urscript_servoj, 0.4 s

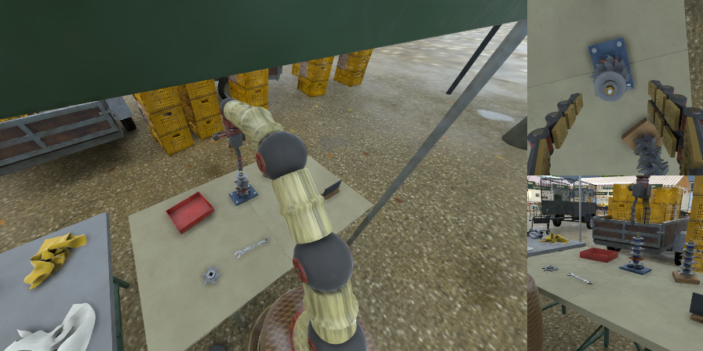R joints -10 33 13 59 0 75 92, 749 130 262, 0 0 -100, 99 14 0, 84. Torso joints 163. Base. Camera 60 174 856, 68 -18 -71, -25 -97 0
servoj([-0.1772, 0.5785, 0.2184, 1.0257, 0.0019, 1.3124, 1.6106])
rq_move(94)
set_torso([0.163])
set_base([0.000, 0.000, 0.0000])

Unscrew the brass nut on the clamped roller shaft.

servoj([-0.1794, 0.5758, 0.2272, 1.0343, -0.0005, 1.2910, 1.9650])
set_base([0.000, 0.000, 0.0002])
